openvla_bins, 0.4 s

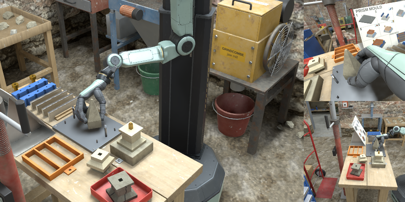R -241 70 1611, 19 97 -15, -96 15 -22, 47, tips 18 23 149, 31 89 150, 8 89 150, -14 49 73. Camera 1023, 0 -83 -56

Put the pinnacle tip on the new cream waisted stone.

153 91 77 129 95 106 72 128 128 128 128 128 128 128 128 128 128 129 126
